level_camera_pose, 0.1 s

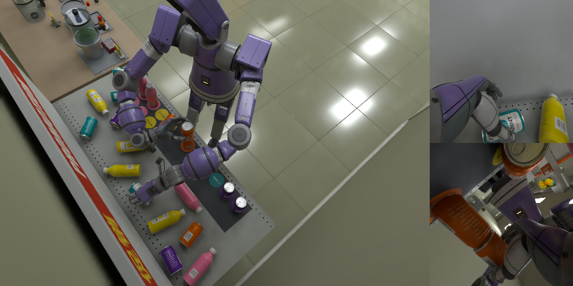R -57 1062 554, 92 -27 -29, 30 1 95, 62, tips 15 7 125, 22 84 126, 4 84 126, -13 83 121. L -249 1120 292, -45 85 26, 64 11 76, 78, tips 15 0 125, 21 -93 126, 4 -93 125, -12 -93 122. Base. Camera 1214, 6 90 42, 100 -7 0
R486766389592473471530501595062t500500500i500500500m500500500r500500500 L438780323455585526564511576078t500500500i500500500m500500500r500500500 B500500500

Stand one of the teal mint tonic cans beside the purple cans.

R486765389592473471530501595070t500497500i499505500m500505500r500506500 Lt499500499
